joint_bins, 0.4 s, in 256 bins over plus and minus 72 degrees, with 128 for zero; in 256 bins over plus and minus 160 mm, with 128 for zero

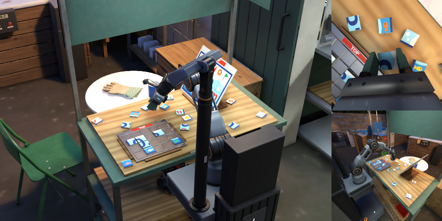R joints 5 40 86 42 44 -87, 641 36 102, 32 44 -84, 81 -59 1, 45. Torso joints 493. Base. Camera -1122 898 1419, 72 -39 -57, -48 -88 -1

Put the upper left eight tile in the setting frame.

120 112 157 134 132 98 97 128 128 128 128
